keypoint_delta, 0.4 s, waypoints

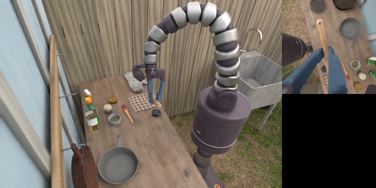R 67 743 798, 6 92 -39, -98 -2 -20, 20. Camera 1967, 0 65 76, 100 0 0

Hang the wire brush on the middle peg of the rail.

R468436478431482458470482483
